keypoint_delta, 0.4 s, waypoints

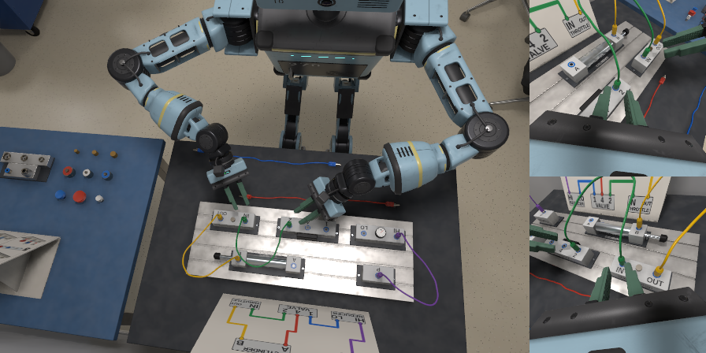R -162 1046 341, 31 62 -72, -92 -1 -40, 25. L 13 1048 300, -71 64 -29, -37 1 93, 25. Base. Camera 1154, -8 92 37, 100 9 0

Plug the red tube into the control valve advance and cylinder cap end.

R493444503496554584507555565 L509442496569559543557559540
